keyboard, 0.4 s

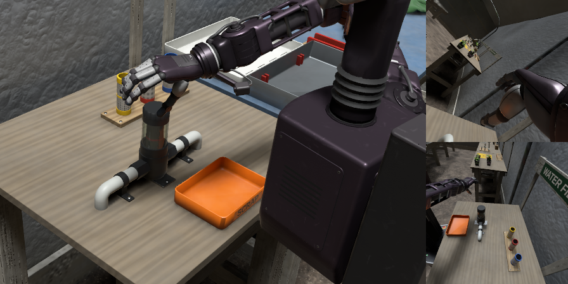R -62 519 885, -56 81 -16, -66 -56 -50, 68, tips 13 -1 104, 18 80 105, 3 80 105, -10 80 102, -24 81 90. Camera 765, 6 55 83, 99 -11 0

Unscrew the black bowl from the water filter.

> a12 f5 w44 k19 e27 l24 x1
